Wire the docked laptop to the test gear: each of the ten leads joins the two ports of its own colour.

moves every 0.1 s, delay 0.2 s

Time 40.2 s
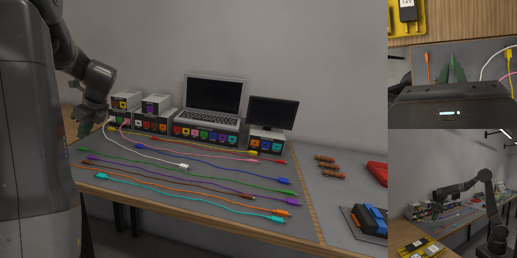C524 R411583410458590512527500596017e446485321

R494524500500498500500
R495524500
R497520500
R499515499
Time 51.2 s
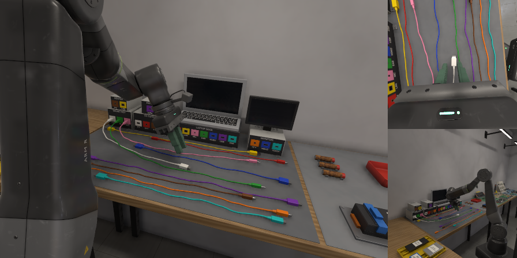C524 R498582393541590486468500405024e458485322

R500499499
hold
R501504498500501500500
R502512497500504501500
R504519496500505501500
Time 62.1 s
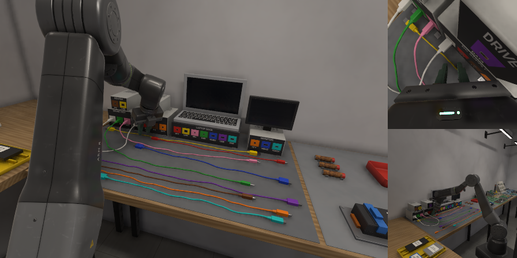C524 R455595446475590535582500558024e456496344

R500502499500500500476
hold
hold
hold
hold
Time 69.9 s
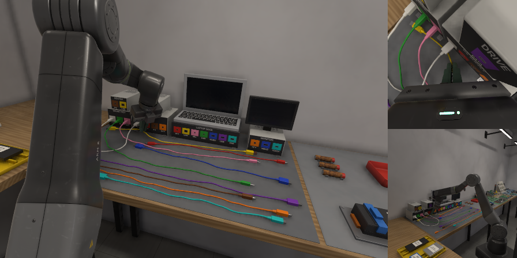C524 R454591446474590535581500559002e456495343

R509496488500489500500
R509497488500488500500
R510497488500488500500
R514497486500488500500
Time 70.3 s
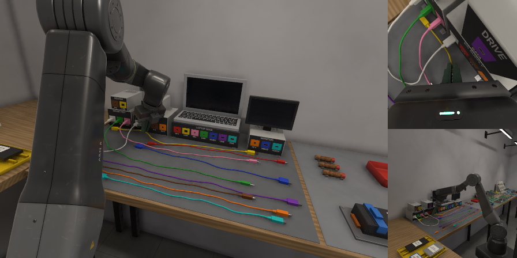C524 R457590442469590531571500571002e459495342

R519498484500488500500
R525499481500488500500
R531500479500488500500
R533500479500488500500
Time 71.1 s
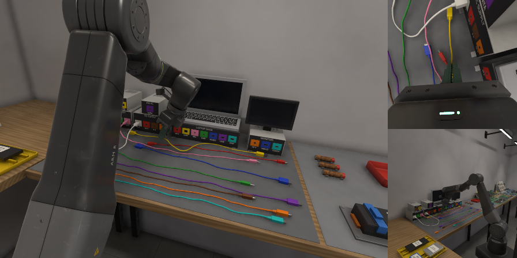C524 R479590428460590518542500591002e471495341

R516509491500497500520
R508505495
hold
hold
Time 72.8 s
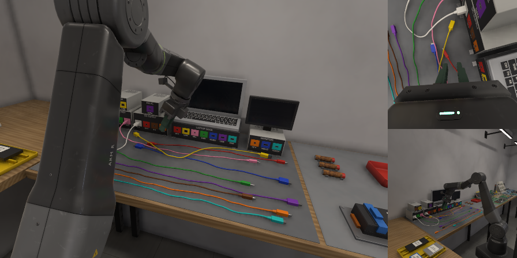C524 R473580430462590520547500588022e466492336

R467505518501503500500
R476505514501502500500
R486503510
R494501505
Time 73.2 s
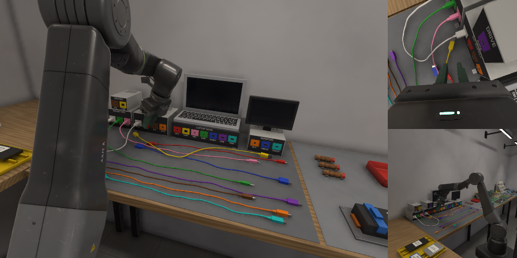C524 R459582437463590523553500585022e461493339

hold
R500499498
hold
hold
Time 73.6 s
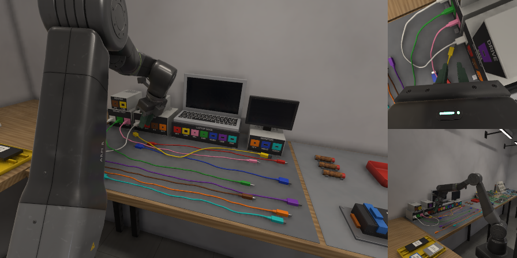C524 R457583439463590523553500585022e460494340

hold
hold
R501499498
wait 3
R499496500500502500497
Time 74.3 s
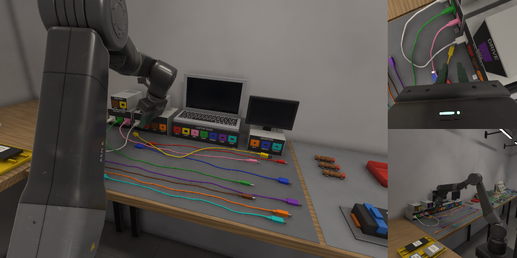C524 R457583438463590523553500585022e460494340

R497494500500506500500
R495493499500510500500
R492493498500513500500
R489494497500515500500
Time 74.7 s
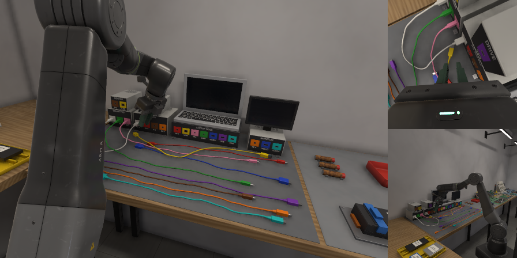C524 R456581439465590526560500580019e459493339

R487497496500515500500
R487501501500514500500
R487504507501512500500
R491506511500507500500
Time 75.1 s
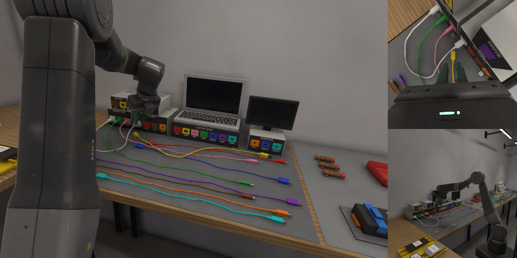C524 R451580438472590533576500564019e455490334

R496505511500503500500
R498503506
R499500501
hold
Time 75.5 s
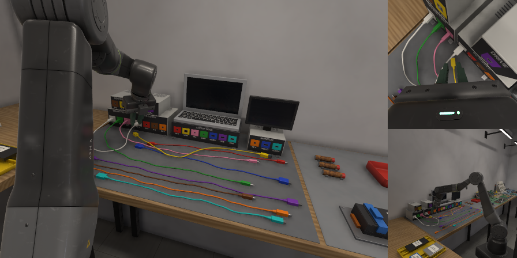C524 R448583443475590535581500559019e454492337

hold
R504506495500499500503
R507513491500498500500
R506519493
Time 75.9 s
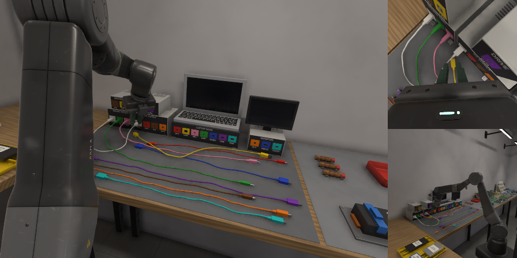C524 R448584442474590535580500559019e454492337

R503522497
R499522501
R496518504
R494511507
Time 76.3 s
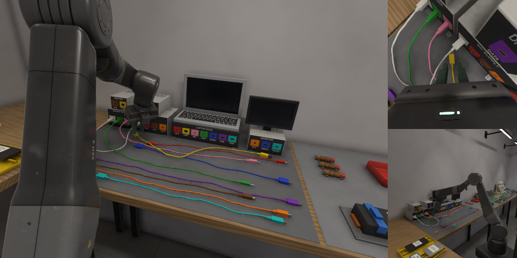C524 R449593441474590534580500560022e454494340

R493504508
R495500505
hold
hold
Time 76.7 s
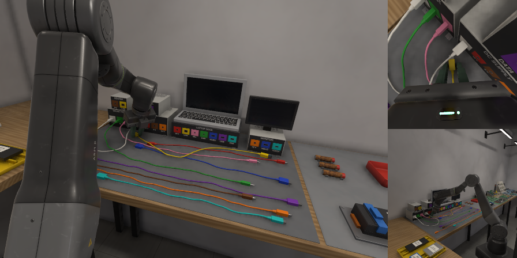C524 R447596444474590534580500561022e453496344

R501498499501500500478
hold
R500499499
hold
hold
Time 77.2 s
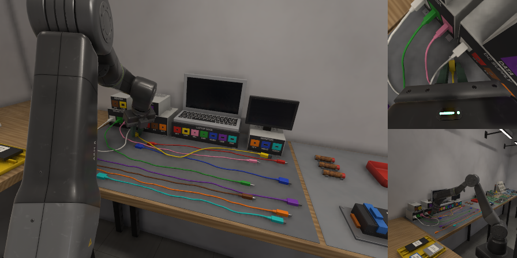C524 R447596444474590535580500561014e453496344

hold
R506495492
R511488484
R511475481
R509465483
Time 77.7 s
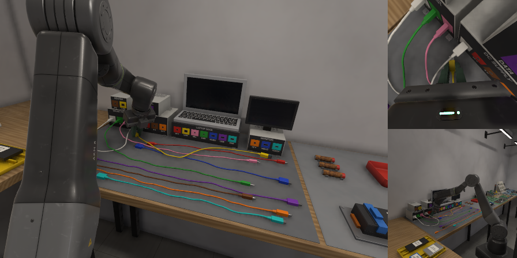C524 R448596444474590535580500561014e453495343

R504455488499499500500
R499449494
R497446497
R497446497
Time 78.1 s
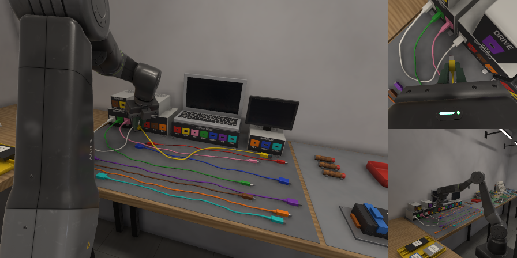C524 R451578437474590534579500561015e455488330

R497445496
R496446496500501500500
R494446497500503500500
R491449497500505501500
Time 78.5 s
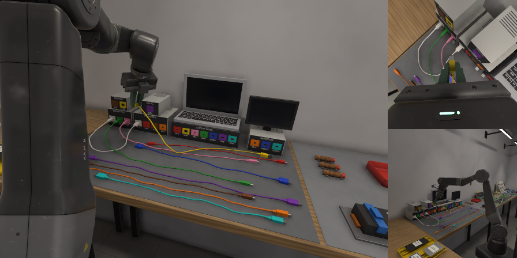C524 R450555436474590534579500561014e455486324

R486458497500511501500
R482470498500516500500
R479484499501518500500
R480494499501518500500
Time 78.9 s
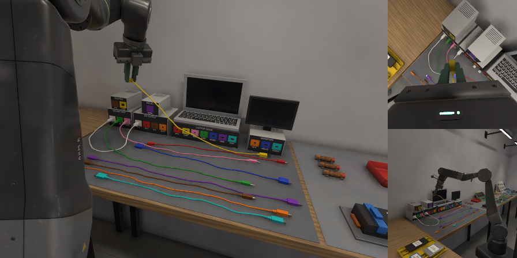C524 R445535435478590537587501550014e453484320

R481499499500518500500
R481499499500518500500
R481500499500518500500
R481500499500519500500
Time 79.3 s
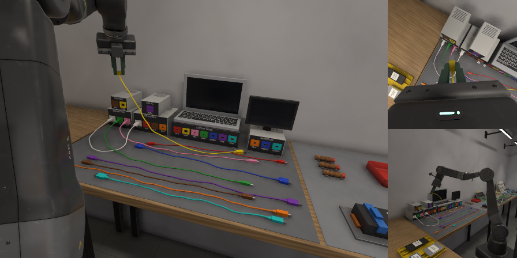C524 R436532435489590542597500524014e449484318

R481500499500519501500
R482502500500518501500
R486515506500516500500
R490531512500514500500
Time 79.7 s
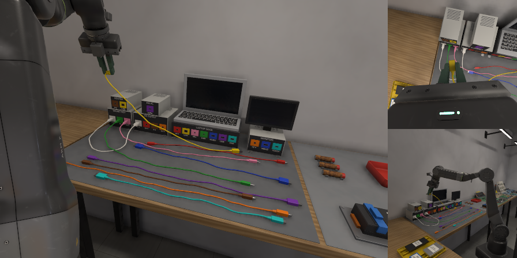C524 R428533434501590543600500496014e444485319

R498542516500510500500
R504546518500506500500
R507548519501503500500
R507547518501502500500
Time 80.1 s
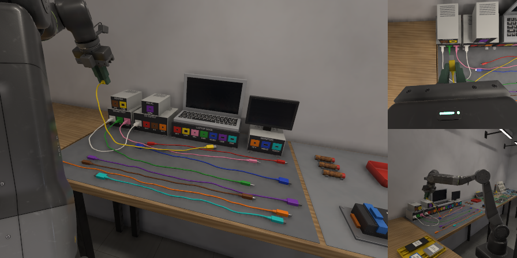C524 R424547440510590542598500478014e440489327

R506540517500502500500
R505531515500502500500
R505518514
R505507513
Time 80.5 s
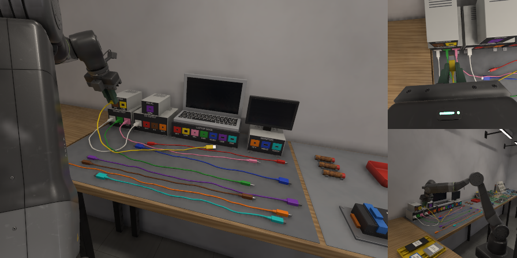C524 R426566449511590542597500474014e437494337

R504500508
hold
R500498498
hold
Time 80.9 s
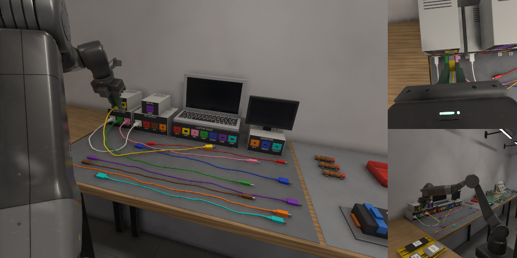C524 R428570454512590542597500474014e437496341

hold
hold
hold
hold
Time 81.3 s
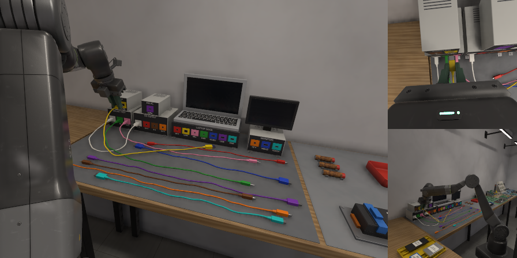C524 R428570453512590542597500474014e437496340

R502499503
R503499507
R503499509
R503499508
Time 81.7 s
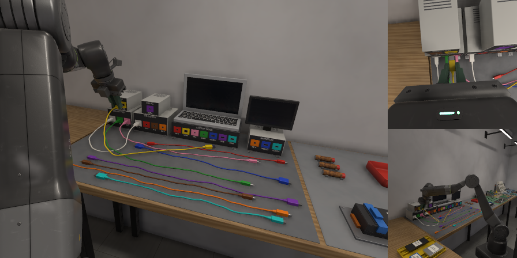C524 R428570455512590542596500474014e437497342

hold
hold
R501500502501501500500
hold
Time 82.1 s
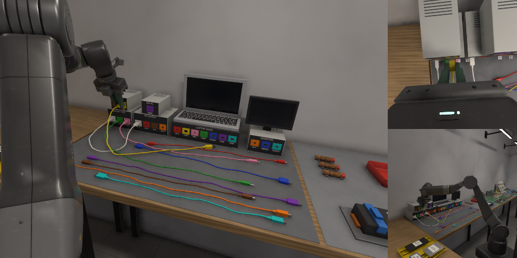C524 R429570457511590541597500474014e437498344

hold
R503500505
R504500508
R505500512
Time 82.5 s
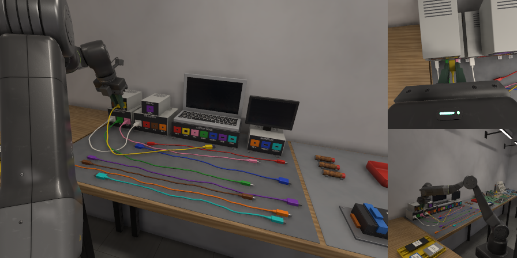C524 R429570457512590541596500473014e437498344

R505500514
R505500514
hold
hold
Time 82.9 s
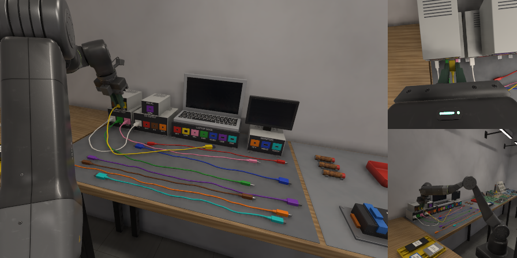C524 R429570457512591539596499473014e436500346

hold
R503500507
R501500501
R501500499504499500500
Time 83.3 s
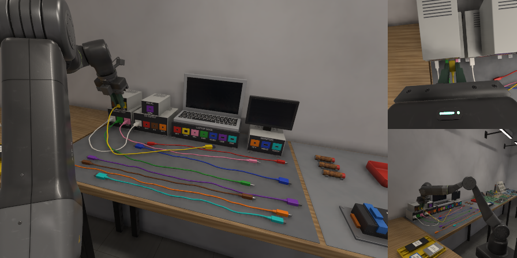C524 R429570458512591539596499473014e437500346

R501500499504499500500
R501500499504500499500
R501500500504500499500
R501500500504500499500
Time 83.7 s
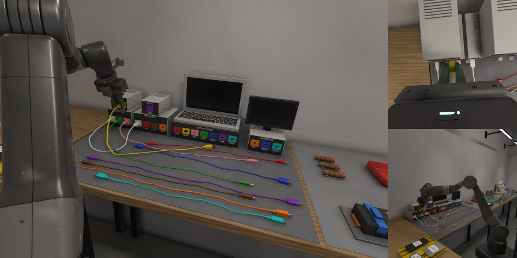C524 R429570458512589544596500473014e437497343

R501500499504500499500
R501500499504500499500
R501500500503500499500
R501500501503500499500
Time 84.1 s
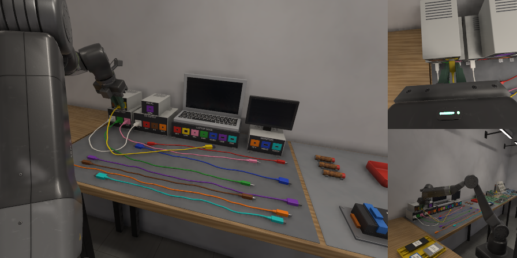C524 R429570458513586549596500473014e437497342

R502500503503500499500
R503500507
R504500511502500500500
R505500512
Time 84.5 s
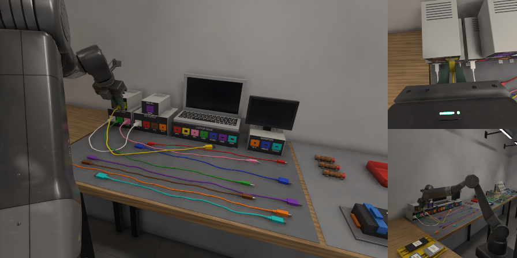C524 R429571458515585551596499473014e437497341

hold
hold
hold
R502500503
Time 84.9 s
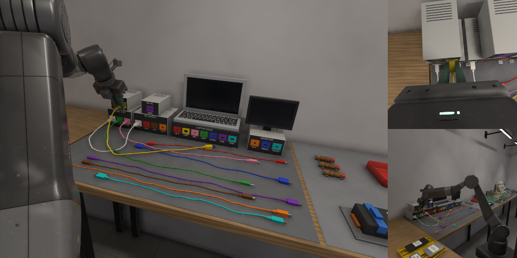C524 R429571459514585551596500473014e437497342

R501501499
R501501498
R501501498
hold
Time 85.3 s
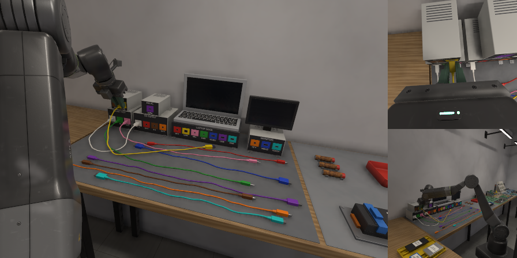C524 R429571459514584552596500473014e437496341

hold
R501501498501500500510
R501501498501500500508
hold
hold
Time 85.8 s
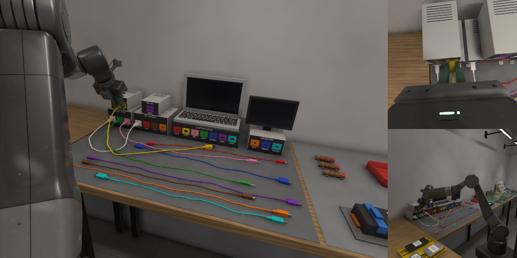C524 R429571459514584552596500473016e437496341

R500494497498500500500
R498488494495500502500
R496482485493500503500
R493477473492500502500
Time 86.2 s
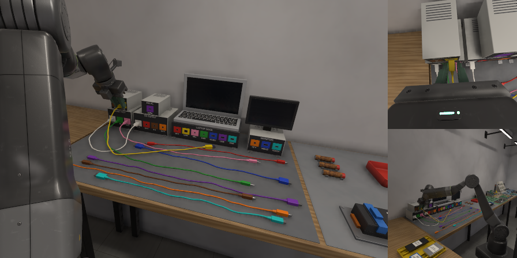C524 R429570458514585551596500473022e437496341

R501479466494503502500
R521487466497509501500
R540495471499515500500
R549499477500517500500
